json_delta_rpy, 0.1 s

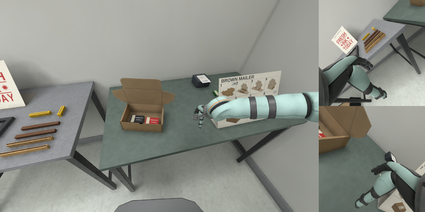R 498 -225 126, 0 1 -100, 100 -6 0, 81, tips 13 -8 104, 18 86 105, 3 87 105. L 124 570 160, 0 0 -100, -94 -35 0, 70, tips 12 2 105, 18 -80 105, 4 -81 105. Base. Head -2 39. Camera 130 -3 595, 71 -3 -71, -4 -100 0

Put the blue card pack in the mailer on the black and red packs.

{"right": {"position": {"x": -0.2, "y": -24.4, "z": 2.4}}, "left": {"position": {"x": 0.1, "y": -0.4, "z": 0.0}, "grip": 0.88}}
